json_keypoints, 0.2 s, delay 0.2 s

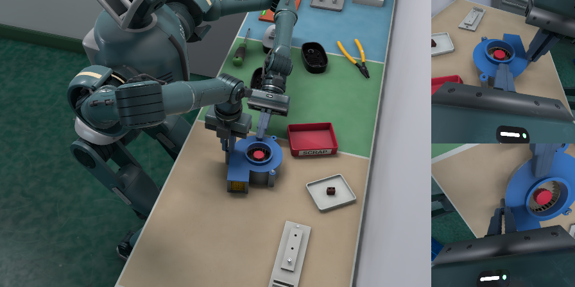R 326 -86 69, 0 0 -100, 100 9 0, 8. L 388 -14 70, 12 -89 -45, -99 -13 -1, 0. Base. Camera 685 -856 1062, -30 58 -76, 90 44 -2
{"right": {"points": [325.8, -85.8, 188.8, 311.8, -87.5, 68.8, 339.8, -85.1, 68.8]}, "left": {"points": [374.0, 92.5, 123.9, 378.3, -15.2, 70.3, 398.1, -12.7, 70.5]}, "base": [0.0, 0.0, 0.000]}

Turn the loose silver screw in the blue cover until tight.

{"right": {"points": [325.9, -85.3, 189.0, 307.4, -96.4, 69.0, 344.9, -75.1, 69.0]}, "left": {"points": [374.2, 92.5, 120.4, 378.1, -14.6, 65.5, 397.9, -12.1, 65.6]}, "base": [-0.1, 0.0, 0.000]}
